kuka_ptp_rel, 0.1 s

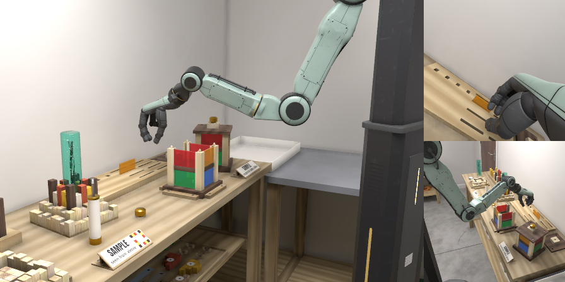R joints -42 17 95 -16 -69 22, 578 395 139, 13 5 -99, 93 34 14, 16, tips 19 38 149, 30 74 150, 8 73 150, -13 48 79. Torso joints 804. Base. Camera -707 1273 467, 73 -65 -21, -67 -74 1

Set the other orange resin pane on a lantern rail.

PTP_REL {A1 1.04, A2 2.80, A3 -5.28, A4 0.94, A5 2.97, A6 -0.99}
GRIP(16.8)
